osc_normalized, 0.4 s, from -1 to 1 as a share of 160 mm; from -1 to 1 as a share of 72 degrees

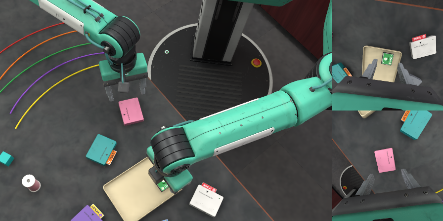R 434 -295 54, 14 6 -99, 38 -93 0, 76. L 650 -164 54, -1 0 -100, 74 67 0, 56. Camera 887 -191 949, -42 1 -91, -11 99 6

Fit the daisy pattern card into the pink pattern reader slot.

[-0.003, 0.001, 0.003, 0.000, 0.000, 0.000, -0.38, 0.000, -0.012, -0.022, 0.000, 0.000, 0.000, -0.02]
